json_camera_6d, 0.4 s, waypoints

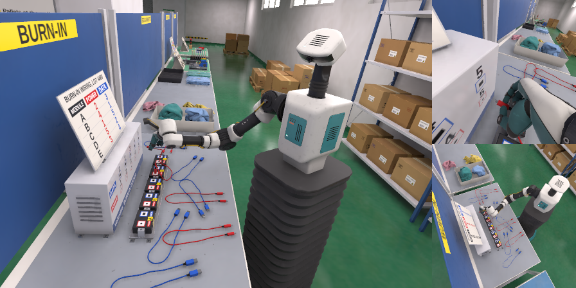R -347 25 1362, -52 79 33, -11 -44 89, 0, tips 18 36 106, 19 56 108, 7 45 62, -10 43 56, -22 42 51. Base. Camera 1619, 8 -89 -44
{"arm": {"position": [-0.347, 0.025, 1.362], "rotation": [-0.849, -0.426, -0.312, -0.106, -0.442, 0.891], "gripper": 0.000, "thumb": [0.018, 0.036, 0.106], "index": [0.019, 0.056, 0.108], "middle": [0.007, 0.045, 0.062], "ring": [-0.010, 0.043, 0.056], "little": [-0.022, 0.042, 0.051]}, "base": [0.000, 0.000, 0.000]}

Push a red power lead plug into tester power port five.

{"arm": {"position": [-0.365, 0.038, 1.368], "rotation": [-0.835, -0.469, -0.287, -0.055, -0.447, 0.893], "gripper": 0.000, "thumb": [0.019, 0.048, 0.099], "index": [0.021, 0.044, 0.100], "middle": [0.007, 0.044, 0.063], "ring": [-0.011, 0.043, 0.055], "little": [-0.022, 0.042, 0.051]}, "base": [0.000, 0.000, 0.000]}
